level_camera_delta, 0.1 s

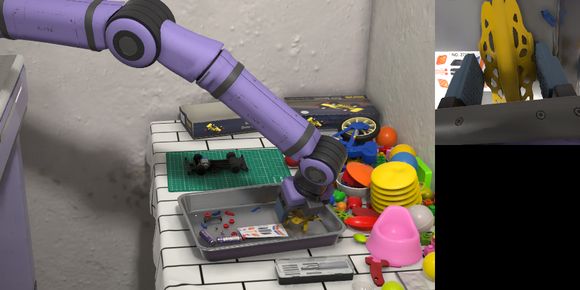R 165 736 1333, -19 84 50, 94 0 35, 59. Camera 777, 0 40 91, 100 0 0

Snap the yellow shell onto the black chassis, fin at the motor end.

R497461507497505499497
